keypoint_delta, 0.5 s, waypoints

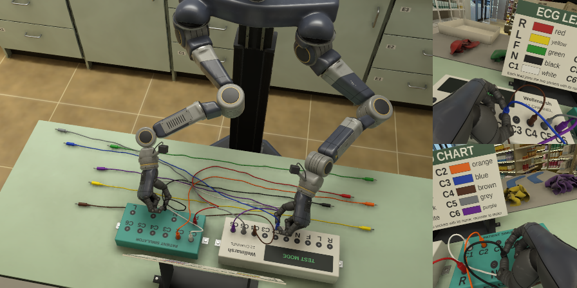R -154 1338 758, 58 70 -41, -57 -1 -82, 1, tips 17 35 106, 20 57 108, 6 45 62, -10 43 56, -22 42 51. L 197 1325 685, -71 69 -17, -25 -1 97, 2, tips 18 -35 106, 20 -57 108, 6 -46 62, -10 -43 56, -22 -42 51. Base. Camera 1427, 1 80 61, 100 -1 0

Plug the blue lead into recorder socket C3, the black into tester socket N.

R500500501497499496502499504t502508495i501491494m500501500r500500500l501500500 L500500500502499496500499504t501491495i501508495m500500500r500500500l500500500 B500500500
